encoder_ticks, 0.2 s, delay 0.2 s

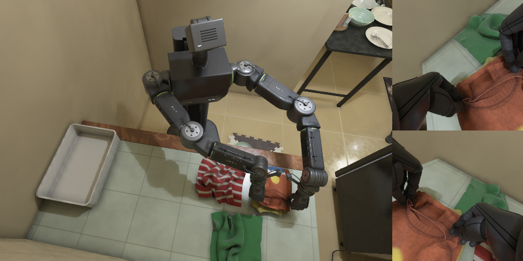R joints 88 -19 -93 41 66 -70 91, 602 193 923, -10 33 -94, 92 -33 -21, 0, tips 13 43 103, 19 40 105, 1 43 107, -10 38 103, -24 40 92. L joints 89 44 -92 61 94 -63 1, 649 306 926, -22 -1 -98, -94 28 21, 0, tips 12 -33 105, 18 -43 106, 4 -42 106, -11 -39 103, -23 -40 92. Torso joints 673. Base. Camera 738 -148 1909, -45 10 -89, 17 98 2
3049,1835,993,2518,2804,1251,3088,0,13,43,103,19,40,105,1,43,107,-10,38,103,-24,40,92,3065,2551,1004,2747,3117,1335,2060,0,12,-33,105,18,-43,106,4,-42,106,-11,-39,103,-23,-40,92,673,0,0,2048

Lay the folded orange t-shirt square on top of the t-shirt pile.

3053,1830,998,2502,2808,1249,3075,0,15,53,97,17,36,102,3,40,104,-11,45,103,-25,47,93,3065,2551,1004,2746,3117,1335,2060,0,16,-64,88,15,-23,96,4,-33,101,-11,-39,103,-23,-40,92,673,0,0,2048
